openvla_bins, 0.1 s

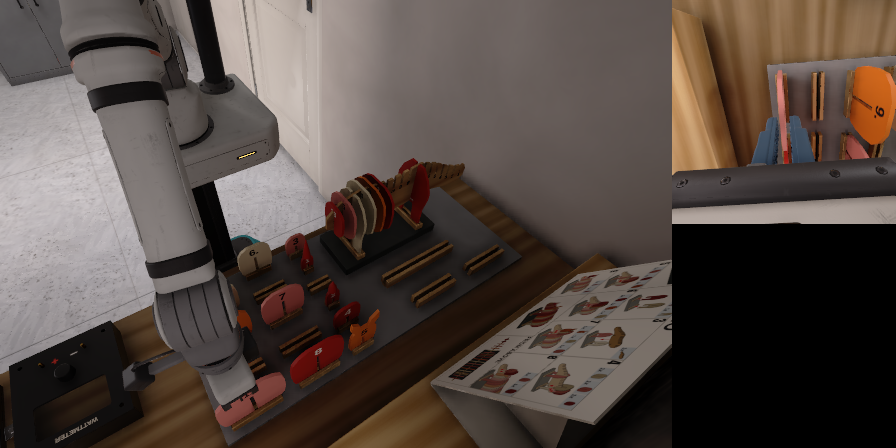R -150 236 556, -3 67 75, -55 -63 54, 12. Base. Camera 1495, 3 -67 -74

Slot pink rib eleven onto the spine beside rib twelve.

128 130 129 128 128 128 28 128 128 128
